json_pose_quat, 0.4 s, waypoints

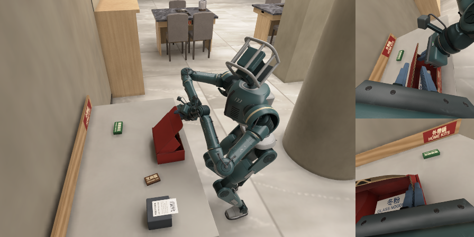R 502 -106 930, 88 -2 -48, -5 -100 -5, 2. L 452 -15 1029, 48 -71 -51, -73 0 -69, 30. Base. Camera 658 1036 1810, -15 -78 -61, -98 19 -1
{"right": {"position": [0.502, -0.106, 0.930], "rotation": [0.008, -0.859, 0.033, -0.511], "gripper": 0.002}, "left": {"position": [0.452, -0.015, 1.029], "rotation": [0.012, 0.507, -0.707, 0.494], "gripper": 0.030}, "base": [0.000, 0.000, 0.000]}

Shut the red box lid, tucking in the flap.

{"right": {"position": [0.502, -0.106, 0.929], "rotation": [0.005, -0.858, 0.037, -0.511], "gripper": 0.030}, "left": {"position": [0.453, -0.016, 1.028], "rotation": [0.014, 0.506, -0.705, 0.497], "gripper": 0.000}}
